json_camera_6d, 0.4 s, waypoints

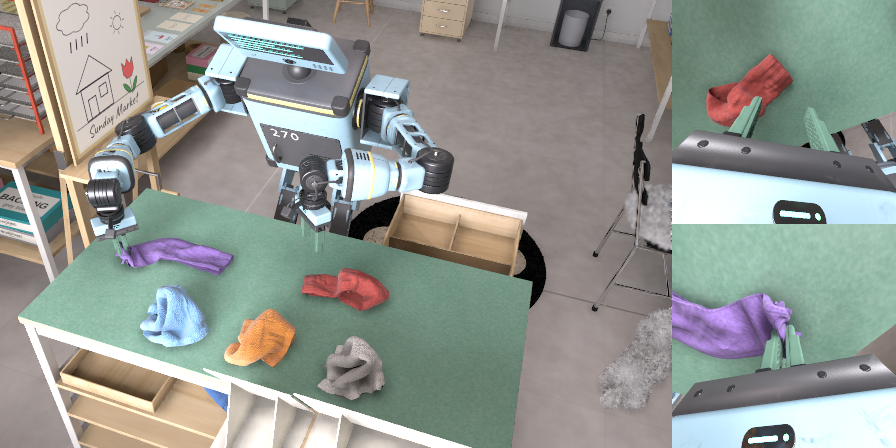R -599 75 1761, 1 76 65, -89 30 -34, 6. L -63 42 1655, -4 78 62, -51 -55 66, 60. Base. Camera 2019, 4 -78 -63
{"right": {"position": [-0.599, 0.075, 1.761], "rotation": [0.452, 0.574, -0.683, -0.892, 0.300, -0.338], "gripper": 0.006}, "left": {"position": [-0.063, 0.042, 1.655], "rotation": [-0.861, 0.290, -0.419, -0.508, -0.549, 0.664], "gripper": 0.060}, "base": [0.000, 0.000, 0.000]}

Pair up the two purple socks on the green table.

{"right": {"position": [-0.529, 0.014, 1.750], "rotation": [0.235, 0.627, -0.742, -0.960, 0.032, -0.278], "gripper": 0.005}, "left": {"position": [-0.063, 0.042, 1.656], "rotation": [-0.861, 0.290, -0.419, -0.508, -0.549, 0.664], "gripper": 0.060}, "base": [0.000, 0.000, 0.000]}
